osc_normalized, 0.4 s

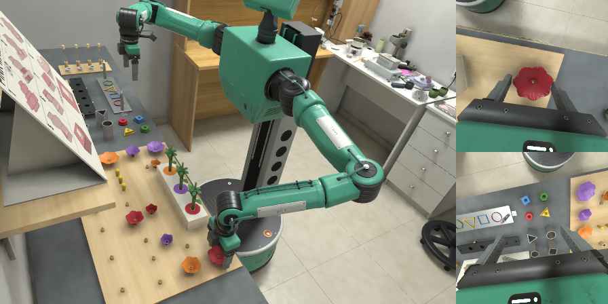R 496 -264 267, 0 0 -100, 2 100 0, 110. L 478 520 38, 0 0 -100, 1 100 0, 78. Base. Camera 880 1002 922, -47 -63 -62, -86 50 15

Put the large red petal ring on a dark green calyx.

[0.000, 0.000, 0.000, 0.000, 0.000, 0.000, -1.00, -0.002, -0.004, -0.005, 0.000, 0.000, 0.000, -0.29, 0.000, 0.000, 0.000]
